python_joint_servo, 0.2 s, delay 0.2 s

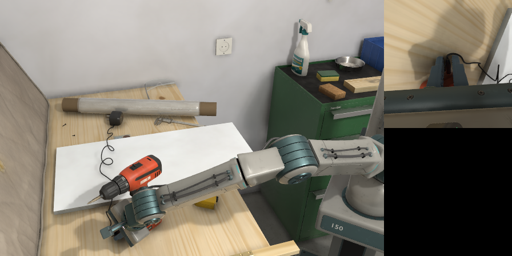R joints 29 66 -33 54 -4 43 157, 545 -599 22, -8 -61 -79, -19 -77 61, 13. Torso joints 479. Camera 1104 -42 830, -74 -42 -52, -49 87 0
arm.servo_j([0.507, 1.155, -0.569, 0.940, -0.064, 0.750, 2.736])
arm.gripper.move(0.013)
torso.move(0.479)

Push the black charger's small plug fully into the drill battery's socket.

arm.servo_j([0.486, 1.155, -0.593, 0.938, -0.075, 0.771, 2.755])
arm.gripper.move(0.022)
